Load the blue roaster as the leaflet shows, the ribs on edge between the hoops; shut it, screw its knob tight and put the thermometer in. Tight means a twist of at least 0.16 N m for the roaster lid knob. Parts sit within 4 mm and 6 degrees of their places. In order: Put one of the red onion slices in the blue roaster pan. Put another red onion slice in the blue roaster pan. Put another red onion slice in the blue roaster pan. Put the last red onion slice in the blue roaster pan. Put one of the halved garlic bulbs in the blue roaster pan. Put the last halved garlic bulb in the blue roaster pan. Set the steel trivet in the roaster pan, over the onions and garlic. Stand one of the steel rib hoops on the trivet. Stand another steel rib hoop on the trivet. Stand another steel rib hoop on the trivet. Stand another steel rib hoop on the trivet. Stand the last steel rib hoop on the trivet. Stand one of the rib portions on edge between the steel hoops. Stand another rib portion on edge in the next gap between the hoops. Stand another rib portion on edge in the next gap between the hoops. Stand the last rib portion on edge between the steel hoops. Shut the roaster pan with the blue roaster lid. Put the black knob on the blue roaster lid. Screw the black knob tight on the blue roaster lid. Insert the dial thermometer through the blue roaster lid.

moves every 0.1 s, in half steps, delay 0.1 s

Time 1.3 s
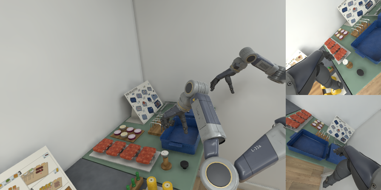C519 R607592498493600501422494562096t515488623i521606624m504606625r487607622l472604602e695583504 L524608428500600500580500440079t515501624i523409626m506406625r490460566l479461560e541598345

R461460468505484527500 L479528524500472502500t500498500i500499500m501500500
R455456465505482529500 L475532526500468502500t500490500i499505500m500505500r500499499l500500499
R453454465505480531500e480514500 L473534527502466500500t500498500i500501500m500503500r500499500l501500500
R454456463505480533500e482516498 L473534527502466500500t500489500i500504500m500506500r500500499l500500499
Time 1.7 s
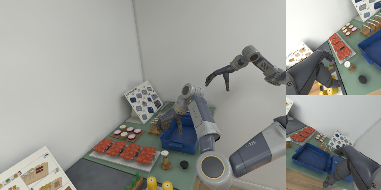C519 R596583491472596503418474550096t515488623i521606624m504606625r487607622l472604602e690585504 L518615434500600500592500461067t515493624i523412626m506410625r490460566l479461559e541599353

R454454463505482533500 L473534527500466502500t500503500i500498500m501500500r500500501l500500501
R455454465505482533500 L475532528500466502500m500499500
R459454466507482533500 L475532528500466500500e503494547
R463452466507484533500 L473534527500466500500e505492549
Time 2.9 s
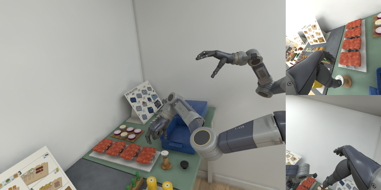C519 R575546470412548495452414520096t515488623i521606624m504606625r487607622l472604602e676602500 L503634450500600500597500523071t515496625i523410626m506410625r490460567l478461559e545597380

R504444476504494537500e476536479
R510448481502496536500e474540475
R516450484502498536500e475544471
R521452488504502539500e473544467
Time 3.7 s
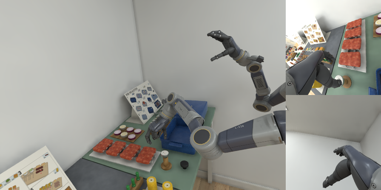C519 R583522465400494496506401513096t515488623i521606624m504606625r487607622l472604602e664619486 L503634450500600500597500524071t515496625i523410626m506410625r490460567l478461559e545596381

R538470498502510534500e470546443
R540476500502512534500e473544435
R546480501502514534500e475544429
R550486501503516532500e476542423
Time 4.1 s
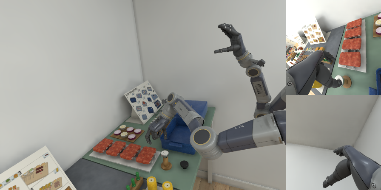C519 R593515466406468505533406510096t515488623i521606624m504606625r487607622l472604602e658629472 L503634450500600499597500524071t515496625i523410626m506410625r490460567l478461559e545596381

R550492501503518530500e478538417
R550496501503520528500
R551500497505522529500
R553504493507524527500 L502498498
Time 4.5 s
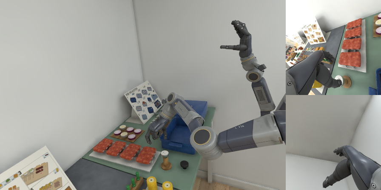C519 R604514467417447517554416500096t515488623i521606624m504606625r487607622l472604602e655637453 L503634450500600499597500524071t515496625i523410626m506410625r490460567l478461559e545596381

R551510491507526525500
R551514489507526525500
R550514487506524523500 L502498498
R543512488506522519500
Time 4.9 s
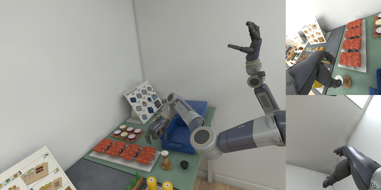C519 R616516465433432529566427483096t515488623i521606624m504606625r487607622l472604602e656640436 L503634450500600500597500524071t515496625i523410626m506410625r490460567l478461559e545596381

R535508492505518515500
R525506495503512510500
R515504495501506506500
hold
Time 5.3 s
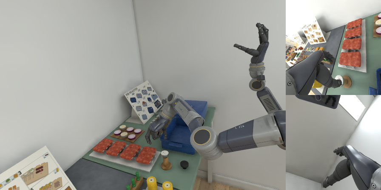C519 R621518464442426533570433474096t515488623i521606624m504606625r487607622l472604602e659641432 L503634450500600500597500524071t515496625i523410626m506410625r490460567l478461559e545596381

R504498498500500500500
hold
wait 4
R504498496 L504496498
hold
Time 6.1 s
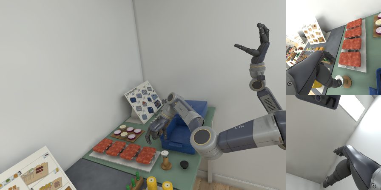C519 R622517464441426533570433474096t515488623i521606624m504606625r487607622l472604602e659641432 L503634450500600500597500524071t515496625i523410626m506410625r490460567l478461559e545596381

L502498498
R502500498
hold
B504497500
B512493501
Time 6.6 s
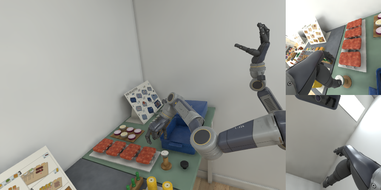C519 R622517463441426533570433474096t515488623i521606624m504606625r487607622l472604602e659641433 L503634450500600500597500524071t515496625i523410626m506410625r490460567l478461559e545596381

B519488502
L499502508500500500500 B526484503
B533479503
B539476504
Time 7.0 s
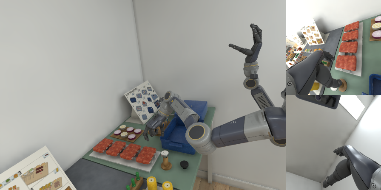C519 R617517476441426533570433475096t515488623i521606624m504606625r487607622l472604602e655641446 L498634462500600500597500525071t515496625i523410626m506410625r490460567l478461559e541596393

B543473504
B547470504
B551468505
B553468506
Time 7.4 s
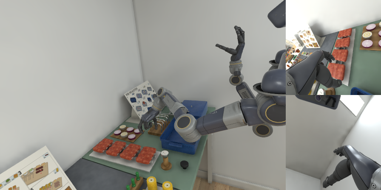C519 R608517499441426532570433476096t515488623i521606624m504606625r487607622l472604602e646641469 L490634483500600500597500526071t515496625i523410626m506410625r490460567l478461559e534596415

B554467505
B554466505
B553467505
B551468505
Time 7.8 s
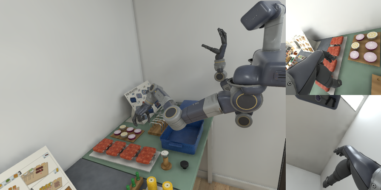C519 R598517526440426531571433477096t515488623i521606624m504606625r487607622l472604602e637641496 L479634508500600500596500528071t515496625i523410626m506410625r490460567l478461559e525596440

B548470505
B544473504
B539476504
B533479503
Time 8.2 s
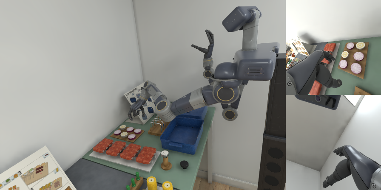C519 R589518548440426530571433478096t515488623i521606624m504606625r487607622l472604602e628641518 L471634528500600500596500529071t515496625i523410626m506410625r490460567l478461559e517596460

B526483503
B520488502
B513492501
hold
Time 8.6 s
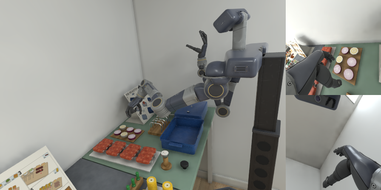C519 R585517558440426530571433479096t515488623i521606624m504606625r487607622l472604602e624641529 L467634538500600500596500530071t515496625i523410626m506410625r490460567l478461559e513597470

hold
hold
hold
hold
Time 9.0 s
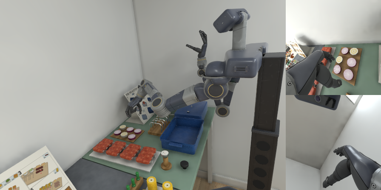C519 R585517557440426530571433478096t515488623i521606624m504606625r487607622l472604602e624641529 L467634537500600500596500530071t515496625i523410626m506410625r490460567l478461559e513597470

hold
hold
hold
hold
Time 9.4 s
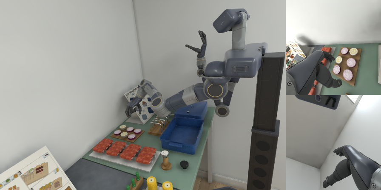C519 R585517558440426530571433478096t515488623i521606624m504606625r487607622l472604602e624641529 L467634538500600500596500530071t515496625i523410626m506410625r490460567l478461559e513596470

hold
L504518498
L504542500
L506560501
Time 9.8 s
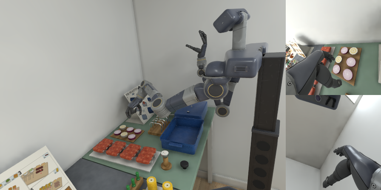C519 R585517557440426530571433478096t515488623i521606624m504606625r487607622l472604602e624641529 L467638537500600500596500530071t515496625i523410626m506410625r490460567l478461559e514599470

L506570499
L506566497
L506554499
L504542498
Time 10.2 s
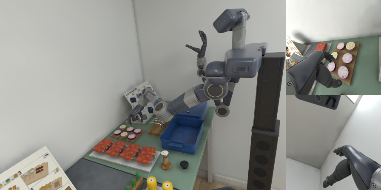C519 R585517557440426530571433478096t515488623i521606624m504606625r487607622l472604602e624641529 L468653537500600500596500530071t515496625i523410626m506410625r490460567l478461559e518605470

L504532498e504506502
L502516500
hold
hold
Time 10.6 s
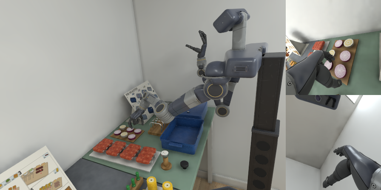C519 R585517558440426530571433479096t515488623i521606624m504606625r487607622l472604602e624641529 L468657538500600500596500530071t515496625i523410626m506410625r490460567l478461559e518606470

hold
L500514496
L500530496
L500536498
L500536498
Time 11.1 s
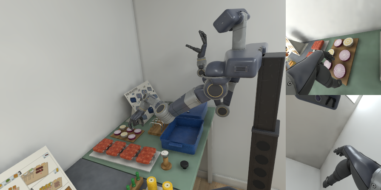C519 R585517557440426530571433478096t515488623i521606624m504606625r487607622l472604602e624641529 L468662537500600500596500530071t515496625i523410626m506410625r490460567l478461559e519608470

L502532498
L504526498
L502514498
hold
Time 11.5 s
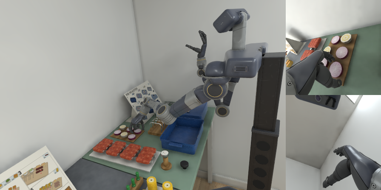C519 R585517558440426530571433479096t515488623i521606624m504606625r487607622l472604602e624641529 L468669537500600500596500530071t515496625i523410626m506410625r490460567l478461559e521610471

hold
hold
Le488480501
Le478464500
Le476462502
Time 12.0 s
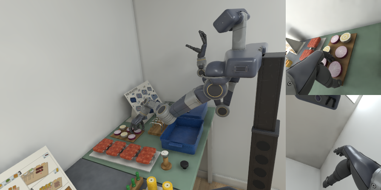C519 R585517558440426530571433478096t515488623i521606624m504606625r487607622l472604602e624641529 L468669537500600500596500529071t515496625i523410626m506410625r490460567l478461559e518606471

Le479462504
Le481460506
Le483458510
Le487458513
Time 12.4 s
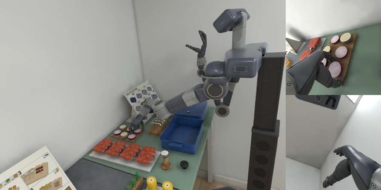C519 R585517558440426530571433479096t515488623i521606624m504606625r487607622l472604602e624641529 L468669537500600500596500530071t515496625i523410626m506410625r490460567l478461559e514597471

Le490460515
Le492458517
Le494458519
Le496470516
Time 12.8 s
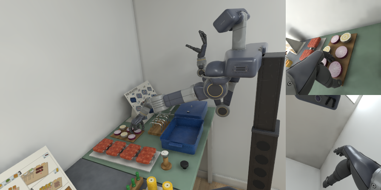C519 R585517557440426530571433478096t515488623i521606624m504606625r487607622l472604602e624641529 L468669537500600500596500530071t515496625i523410626m506410625r490460567l478461559e512587474

hold
hold
hold
Lt500499500m500502500
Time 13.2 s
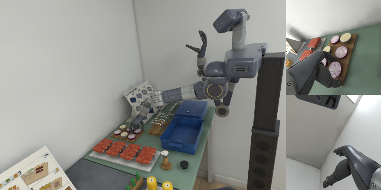C519 R585517558440426530571433478096t515488623i521606624m504606625r487607622l472604602e624641529 L468669537500600500596500530071t515496625i523410626m506410625r490460567l478461559e512586475

Lt500496500i500504500m500505500
Lm500505500
Lt500496500m500505500
Lt500496500i500504500m500505500
Lt500496500m500505500
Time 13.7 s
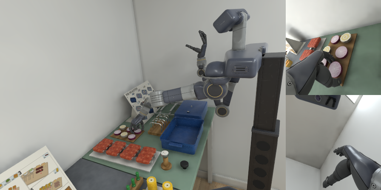C519 R585517558440426530571433478096t515488623i521606624m504606625r487607622l472604602e624641529 L468669537500600500596500530060t515491625i523415626m506417625r490460567l478461559e512586475

Lt500496500i500504500m500505500
Lt500496500i500504500m500505500
Lt500496500i500504500m500501500
Lt500501500i500505500
Li500501500
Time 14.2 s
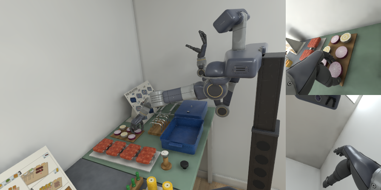C519 R585517558440426530571433478096t515488623i521606624m504606625r487607622l472604602e624641529 L468669537500600500596500530053t515488625i523420626m506420626r490460567l478461559e512586475

Lt500495499i500501499m500504499r500500499
Lt500488499i500503499m500506499r500500497l501499498
Lt501484498i500506499m500507498
Lr500500497l501499497
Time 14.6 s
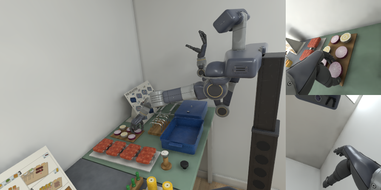C519 R585517558440426530571433478096t515488623i521606624m504606625r487607622l472604602e624641529 L468669537500600500596500530051t515487624i524420625m506421625r490460565l479461558e512586475

L502484498t501485498i499508499m500509498r500500497
L502466498r500500497l500500498
L506452499r500500497l500500498
L512446497r500500497l500500498
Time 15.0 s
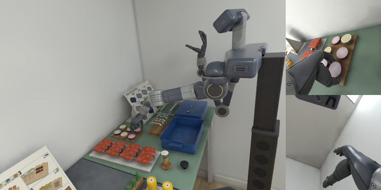C519 R585517558440426530571433479096t515488623i521606624m504606625r487607622l472604602e624641529 L468664537500600500596500530050t516486624i523421625m506422625r490460561l479460555e510583473

L524444497e491466491
L533446495r500499497l500499498e491464489
L543442494e491464487
L553436493e493462489
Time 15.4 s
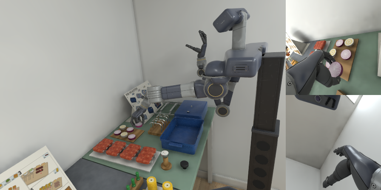C519 R585517557440426530571433478096t515488623i521606624m504606625r487607622l472604602e624641529 L473652536500600500596500530050t516486624i523421625m506422625r491459558l479459553e508575469

Re498498502 L561440494i500507500r499499499l500499499
L573452493
L581468492
L585482493r500499499l500500499e505490511
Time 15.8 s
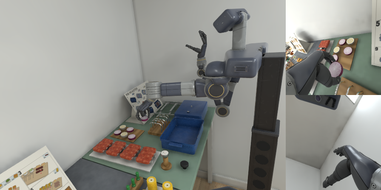C519 R585517558440426530571433478096t515488623i521606624m504606625r487607622l472604602e624641529 L488640535499600500596500529049t516486624i524422625m506422625r490458557l478458551e507569467

L595494492e504496517
L604498489e506504521
L608498489e509508529
L608498489e512502537
